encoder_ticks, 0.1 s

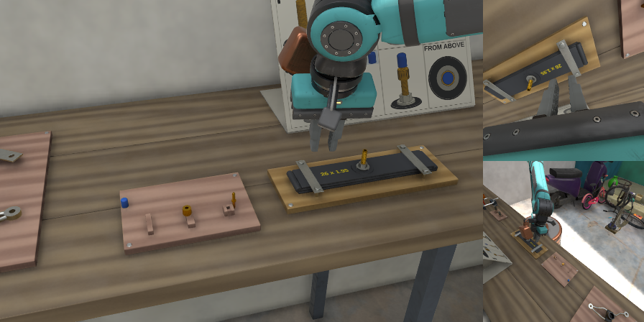R joints -32 -3 108 -16 69 74, 584 262 95, 21 -16 -96, 60 80 0, 17. Camera 151 756 504, 65 -50 -57, -61 -79 -1
1682,2019,3279,1869,2837,2889,17

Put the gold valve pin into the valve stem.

1656,2018,3288,1832,2779,2808,17
